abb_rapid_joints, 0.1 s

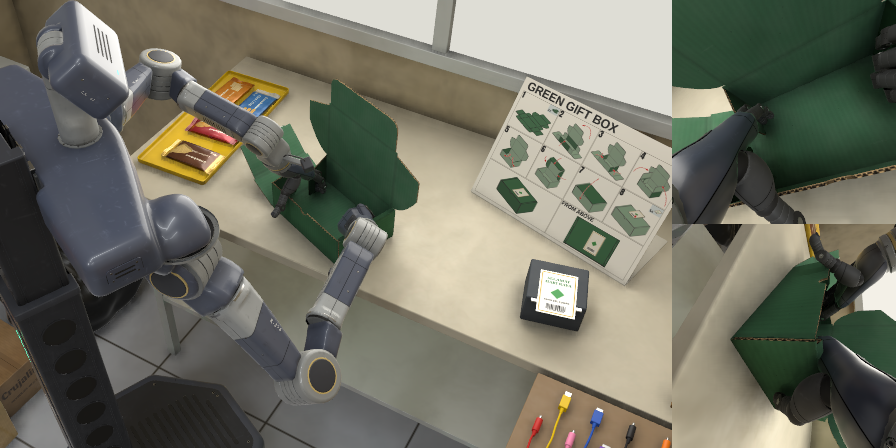R joints 52 45 -79 90 69 -51 -84, 552 -108 29, 64 4 -77, -6 100 0, 7, tips 12 34 123, 20 57 123, 4 55 123, -12 55 121, -27 64 109. L joints 30 76 -99 97 52 -76 90, 482 67 31, -19 -16 -97, -94 -24 23, 96, tips 16 37 105, 21 -129 107, 4 -130 108, -15 -131 105, -30 -125 84. Torso joints 513. Base. Camera -228 -1014 1263, 43 56 -71, 81 -59 2
T_ROB_R: MoveAbsJ [52.4,45.5,-79.0,90.4,68.6,-50.9,-84.3], vmax, fine, tool0;
T_ROB_R: g_MoveTo 7.3;
T_ROB_R: Set_thumb [12.0,34.0,122.8];
T_ROB_R: Set_index [20.5,57.5,122.7];
T_ROB_R: Set_middle [4.2,55.1,123.3];
T_ROB_R: Set_ring [-11.7,55.5,120.6];
T_ROB_R: Set_little [-27.4,64.4,109.3];
T_ROB_L: MoveAbsJ [29.9,76.5,-99.0,96.6,51.9,-75.8,90.4], vmax, fine, tool0;
T_ROB_L: g_MoveTo 96.0;
T_ROB_L: Set_thumb [15.8,37.1,105.1];
T_ROB_L: Set_index [20.9,-129.2,107.2];
T_ROB_L: Set_middle [4.3,-130.0,108.4];
T_ROB_L: Set_ring [-14.8,-130.9,104.7];
T_ROB_L: Set_little [-30.5,-124.7,83.7];
Set_torso [512.8];
Set_base [0.0,0.0,0.0];

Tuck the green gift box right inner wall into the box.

T_ROB_R: MoveAbsJ [52.2,43.3,-80.2,87.8,69.1,-48.8,-88.5], vmax, fine, tool0;
T_ROB_R: g_MoveTo 0.0;
T_ROB_R: Set_thumb [16.8,49.5,117.5];
T_ROB_R: Set_index [20.5,57.1,123.1];
T_ROB_R: Set_middle [4.3,53.5,122.9];
T_ROB_R: Set_ring [-11.9,56.2,120.8];
T_ROB_R: Set_little [-27.4,63.8,109.3];
T_ROB_L: MoveAbsJ [31.1,74.9,-99.9,95.9,51.1,-72.7,89.5], vmax, fine, tool0;
T_ROB_L: Set_thumb [16.3,32.1,108.8];
T_ROB_L: Set_index [20.9,-129.4,107.1];
T_ROB_L: Set_middle [-3.0,-129.8,108.1];
T_ROB_L: Set_ring [9.1,-124.2,105.0];
T_ROB_L: Set_little [-30.6,-125.5,83.8];
Set_torso [510.3];
Set_base [0.0,0.1,0.0];
